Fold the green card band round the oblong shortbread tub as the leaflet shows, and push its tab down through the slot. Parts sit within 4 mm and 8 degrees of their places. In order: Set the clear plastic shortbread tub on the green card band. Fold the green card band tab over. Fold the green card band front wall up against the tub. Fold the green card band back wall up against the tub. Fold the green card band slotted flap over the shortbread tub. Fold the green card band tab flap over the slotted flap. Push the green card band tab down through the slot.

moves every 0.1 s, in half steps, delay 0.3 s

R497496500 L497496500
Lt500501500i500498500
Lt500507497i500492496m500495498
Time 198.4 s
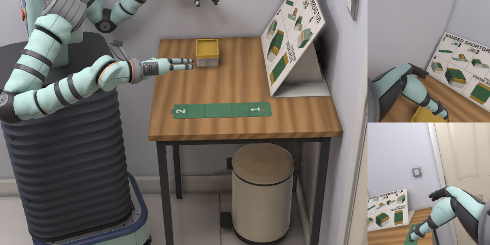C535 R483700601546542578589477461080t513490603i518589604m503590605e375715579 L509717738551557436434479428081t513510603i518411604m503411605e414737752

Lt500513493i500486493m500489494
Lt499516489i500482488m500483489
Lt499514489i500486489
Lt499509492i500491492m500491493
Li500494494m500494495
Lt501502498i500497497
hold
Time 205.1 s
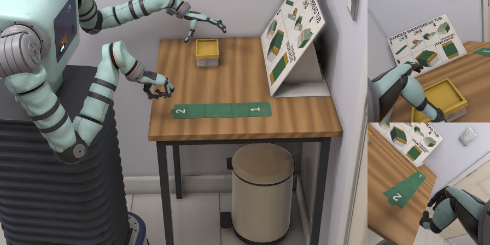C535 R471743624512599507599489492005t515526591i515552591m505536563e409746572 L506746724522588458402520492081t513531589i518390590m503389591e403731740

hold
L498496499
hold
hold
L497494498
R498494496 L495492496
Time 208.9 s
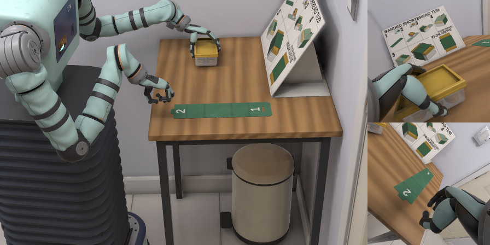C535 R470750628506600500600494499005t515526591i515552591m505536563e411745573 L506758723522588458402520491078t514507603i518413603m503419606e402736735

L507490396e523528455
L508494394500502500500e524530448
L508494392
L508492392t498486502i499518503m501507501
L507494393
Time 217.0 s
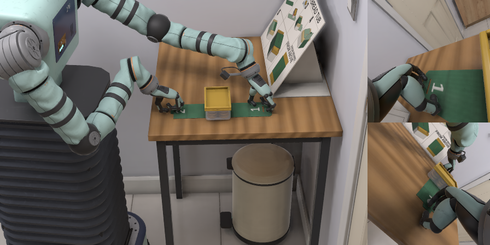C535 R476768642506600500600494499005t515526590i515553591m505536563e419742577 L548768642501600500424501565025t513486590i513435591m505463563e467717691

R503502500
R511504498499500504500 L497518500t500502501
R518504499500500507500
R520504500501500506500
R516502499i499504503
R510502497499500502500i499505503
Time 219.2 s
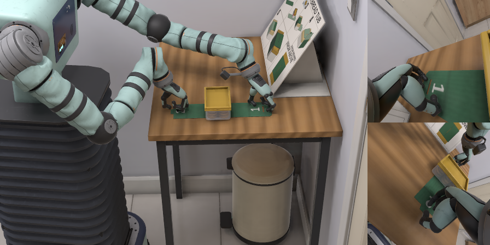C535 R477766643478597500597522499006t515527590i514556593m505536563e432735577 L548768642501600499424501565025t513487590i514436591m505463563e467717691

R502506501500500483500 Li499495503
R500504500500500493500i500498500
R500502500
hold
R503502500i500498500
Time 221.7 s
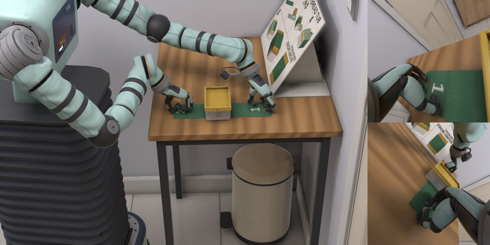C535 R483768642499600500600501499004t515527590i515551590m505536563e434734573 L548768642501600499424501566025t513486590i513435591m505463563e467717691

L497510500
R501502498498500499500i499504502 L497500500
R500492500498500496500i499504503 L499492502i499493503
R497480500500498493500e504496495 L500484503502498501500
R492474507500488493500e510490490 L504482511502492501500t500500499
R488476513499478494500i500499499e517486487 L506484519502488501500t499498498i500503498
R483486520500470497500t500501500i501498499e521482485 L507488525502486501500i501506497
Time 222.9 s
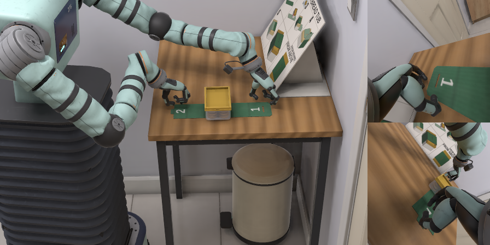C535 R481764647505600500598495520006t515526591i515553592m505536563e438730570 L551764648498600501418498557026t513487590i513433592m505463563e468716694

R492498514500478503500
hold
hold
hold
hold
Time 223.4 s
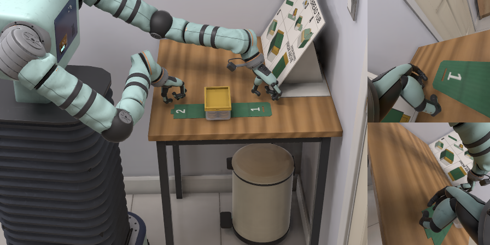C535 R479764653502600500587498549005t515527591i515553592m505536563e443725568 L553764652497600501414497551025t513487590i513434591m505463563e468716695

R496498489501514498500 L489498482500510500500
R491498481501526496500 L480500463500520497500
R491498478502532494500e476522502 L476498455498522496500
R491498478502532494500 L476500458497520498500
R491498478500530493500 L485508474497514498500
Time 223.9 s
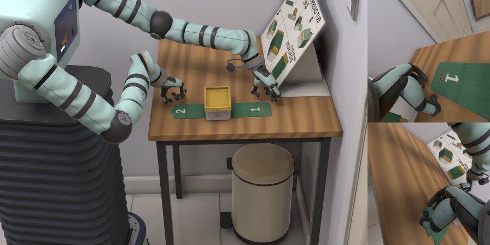C535 R479764651503600501590497543005t515527591i515553592m505536563e442726567 L551764649498600501417497556025t513487590i513434591m505463563e468716695

R493500480500530493500 L493518492
R493500480500532493500 L497518500500500500500
R493500480500530493500 L497514500
R495506484501524496500 L497512500
R497514490501516496500e489508504 L497516500t501500501
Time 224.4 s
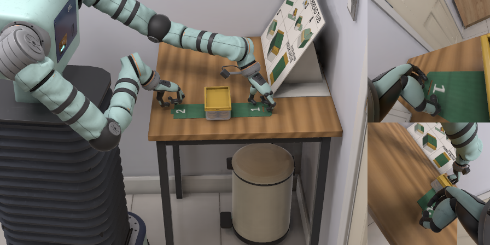C535 R477764645509600501599491515005t515527591i515553592m505536563e434733569 L548768642500600500425500566025t513487590i513434591m505463563e467717692

R501514496500508497500e500502500 L497518500
R502512497
R503508500
R503506500 Li500500502
hold
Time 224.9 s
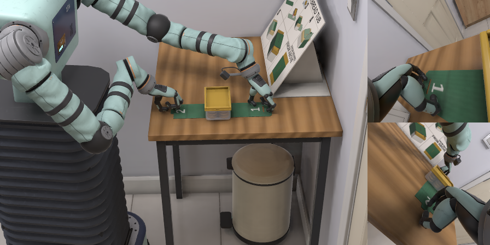C535 R476767642512599500599488498005t515527591i515553592m505536563e429737571 L548768642501600500424501565025t513486590i513434590m505463563e467717691

Rt500499500 Lt501501501
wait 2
R514502498502500511500t500499501
R524506498500500520500
R521506498499500514500 Li500500502
R517504497t500500501i499502502
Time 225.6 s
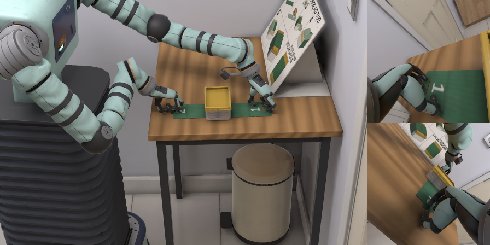C535 R476768642511599500599489498005t515527590i515552591m505536563e429737571 L548768642501600500424501565025t513487590i513435591m505463563e467717691

Lt502501501
Rt500503500
Rt500504499i499502501 Li500500503
Rt500505499
R508508496499500504500t501504499i500500501
R505504496500500517500t501505498i501497499m500500499 Lt502502502
R504500498500500530500t501508497i501495498m500500497e508494513
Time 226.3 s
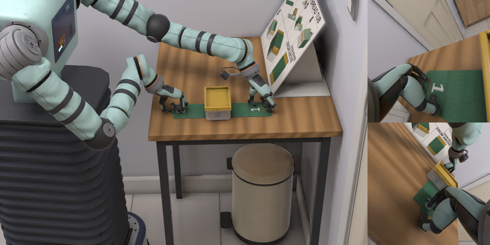C535 R479768643503600500600497498009t514522592i515552592m505536563e431735573 L548768642501600499424501565025t513486590i513434591m505463563e467717691

R504498498501500533500t501509496i501495498
R507496498500500530500t500508496m500500497
R508494499500500527500t500507497i500499500m500500497
R508496499499500524500t500505498i500501501
R494496498500500503500t500504498i499502501m500500497 Lt502501501i499498502
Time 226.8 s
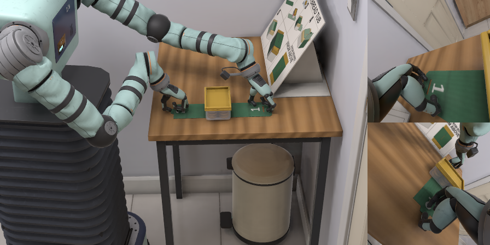C535 R479768642488599500599512498007t515523592i516549590m505536561e432735575 L548768642501600499424501565025t513487590i513435591m505463563e467717691

R480498497500500480500t500502499i499506502m500500505
R481500499498498469500
R490504500501498466500m500501505
R497506500501500466500i500501501e499502472
R503506500501500468500 Li499497502
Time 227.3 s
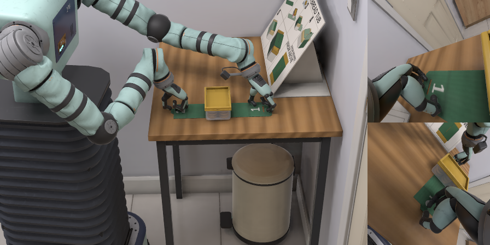C535 R477767642478597500597522498003t515527590i515550590m505536558e431735577 L548768642501600499424501566025t513487590i513435591m505463563e467717691

R503506500500500483500
R503504500499500494500 Li499497503
Ri499501501
Rt500500501 Li499497503
Ri499502502 Lt502500502
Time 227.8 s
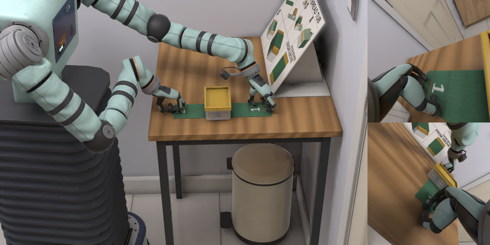C535 R477768642506600500600494499005t515526590i515552591m505537562e430736571 L548768642501600499424501566025t513487590i513435591m505463563e467717691

R508502499i499502502 Li499496503
R517502497499500504500
R517500497500500517500i499503502
R511498498501502528500 Lt503501501
R510496500501502533500t500502500
R508496499499500532500i499503502e513490522
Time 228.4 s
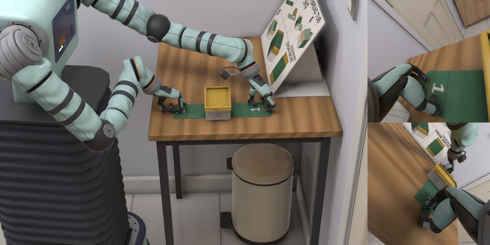C535 R478768642506600500600494499005t515526591i515551591m505537562e431736571 L548768642501600499424501565025t513487591i513435591m505463563e467717691

R510498497500500527500t500504499
R511500498500500520500
R511500498
R513502499500500497500t501505498 Li499496502
R513504499501500486500t501506498i499503501
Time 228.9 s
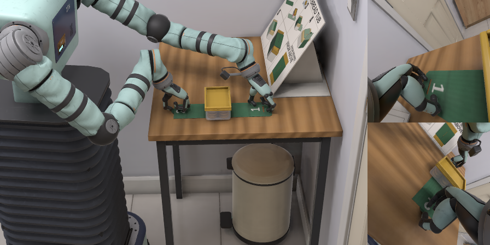C535 R479767642480598500598520498008t514524592i515552592m505537562e433734576 L548768642501600499424501566025t513487590i513435591m505463563e467717691

R512508497499500477500t501507498 Lt503501502
R510508497500500473500t501505498
R508508499500500473500i499502501 Li499496503
R507508498500500483500
R506510499499500494500t500499500
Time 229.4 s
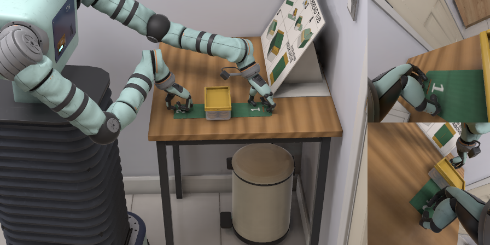C535 R482767642486599500599514498004t515527590i515552592m505537562e434733575 L548768642501600499424501566025t513486590i513435591m505463563e467717691

Rt500498501i499503502
Rt500498502
Rt500497502i499504503
Rt499496502i498505503 L497516500t503502502
L497506500
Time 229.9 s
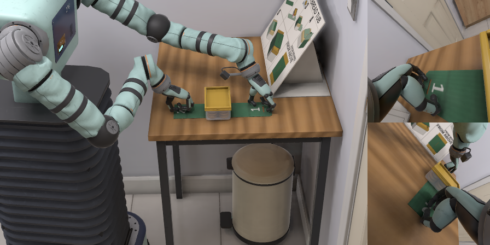C535 R484768642500600500600500499001t515530589i515551590m505537562e433734573 L548768642501600499425501566025t513486590i513435591m505463563e467717691

R501506498t499495503 L499496502
R500494497500500497500i498506504 L501486506502496501500
R496482499500498493500t499495504 L504480511502494501500t500501500
R490476507500488493500t500496502e510490490 L509480522502488501500t498499499i500501499
R487478515499478494500t500498501i500498499 L512486531502482504500i501503498
R486486519498470499500t501501499i501496498 L512490534502480504500t498499499i501503498
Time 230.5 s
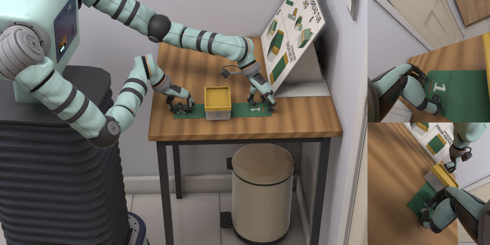C535 R484767642502600500600498499007t514526591i514555593m505537562e433734573 L549766643500600500423500564028t516488592i512431594m505463563e467718692

R486496522499466502500t501503499i501496498 L513494532503482502500
R491498523500464503500 L507496520502490501500
R491500523499464504500t500501499i500499499
R488500523499464504500e528474489 L497498500
R487498521500466503500e528474489
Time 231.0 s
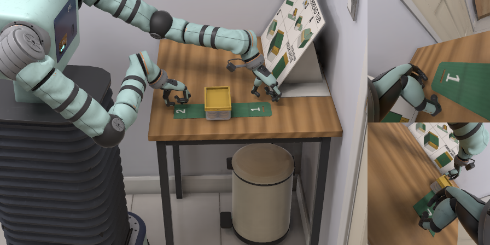C535 R481764647504600500597496524007t515525591i515553593m505537562e437731570 L552764651497600502415497552026t513487591i513434592m505463563e468715694

R493498512500478503500
hold
L498496499
hold
Rt500497500i500503500
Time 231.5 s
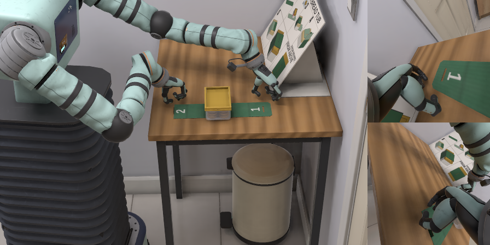C535 R479765652502600500587498549006t515526590i515553592m505537562e443725568 L553764652497600502414497552026t513487591i513434592m505463563e468715695

R498508499t499495500i499505500 L496504499
R498518499 L497510498
R498518499 L497512498
R501514498 L497510498
R506506499t500499500 L496510499
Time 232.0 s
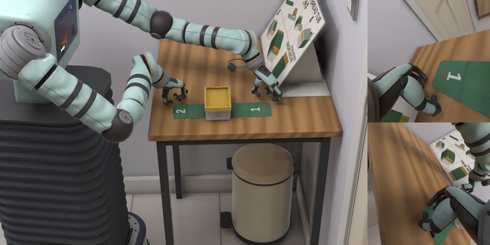C535 R479765652501600500587499549010t515524590i515555592m505537562e443725567 L553765651497600501414497552026t513487591i513434592m505463563e468715694

R510502497 L493510500
R508502499i500502501 L490506500
L486502499
L486502499i500501500
Ri499503501 L486502499
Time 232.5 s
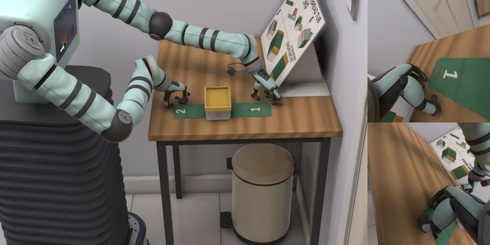C535 R481768652501600500587499549013t514521590i514556591m505537562e443725568 L552768651497600501414497552026t513487591i513434591m505463563e468716693

Rt500500501 L490500500
Ri499503501 L494496501502500501500i500504501
L497494500i501506501
L498492499
L498488499i501507499
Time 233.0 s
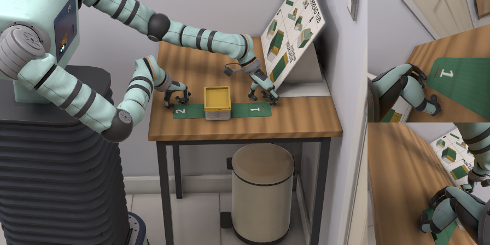C535 R481768652501600500587499549014t514521590i514558591m505537562e443725568 L550768651498600501414497551027t513487591i513431591m505463563e466718696

Ri499502502 L497482500
L494478501i501507498
Rt499500501 L492476501i501507498
L488472499
L484470498i501507498
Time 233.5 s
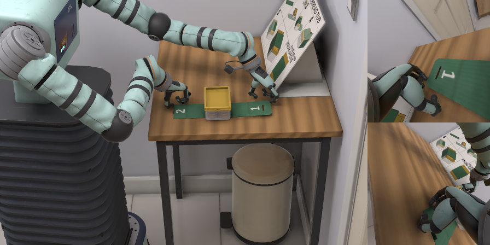C535 R481768652501600500587499549014t515521590i514558591m505537562e443725568 L550766651497600502414497551027t513487591i513432593m505463563e466718696

L478468499i501507498
L474470501i501508498
Rt498502500 L470474500
L467478501
R501504498500500500500 L467482501
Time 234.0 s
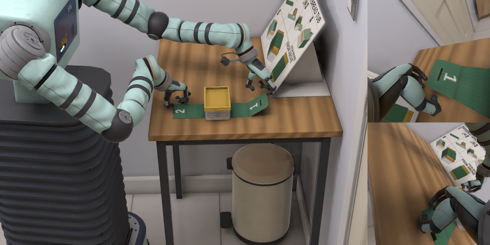C535 R481768652501600501587498549015t515520591i514558592m505537562e443725568 L548758651498600502414497551026t513487591i513433591m505463563e466718699

L467486501i500503500
L469490502i500501501
Rt498502500 L472492501i500499501
L476494499i500498501
Rt499502500 L481496499i499498501
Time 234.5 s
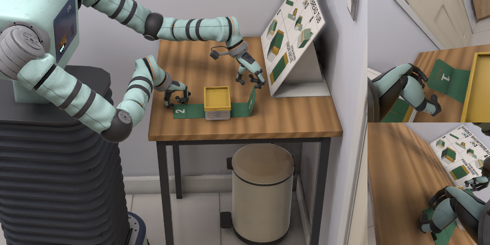C535 R481768652502600501587498549015t514520591i514558592m505537562e443725568 L540753651498600502414497551023t513487591i514440590m505463563e462721704

L488498499i499497501
L500496500
Ri500502501 L520490500i500498500
L540484500499504502500
L548486503494514501500i500499500
